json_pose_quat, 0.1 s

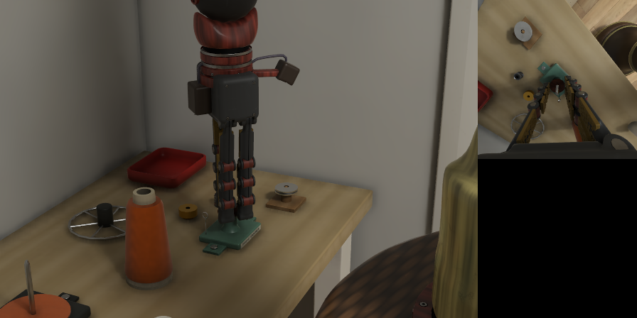R 532 -266 53, 0 0 -100, -87 49 0, 32. Base. Camera -81 457 496, 59 -71 -38, -77 -63 -1
{"arm": {"position": [0.532, -0.266, 0.053], "rotation": [0.000, -0.504, 0.864, -0.001], "gripper": 0.032}, "base": [0.000, 0.000, 0.000]}

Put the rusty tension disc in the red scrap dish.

{"arm": {"rotation": [0.000, -0.504, 0.864, -0.002], "gripper": 0.026}}
